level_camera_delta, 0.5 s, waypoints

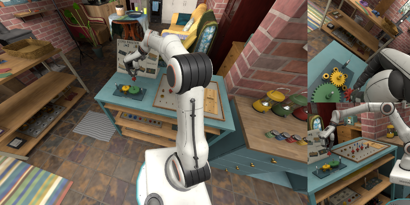R -156 480 655, -4 100 1, -96 -4 27, 0, tips 21 54 177, 23 79 178, 9 63 92, -14 60 81, -31 58 74. Base. Head -6 51. Camera 645, 0 78 62, 100 0 0

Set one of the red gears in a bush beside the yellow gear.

R403523511501482501500t501507498i501494498m500500500r500500500l500500500 B500500500 E500500
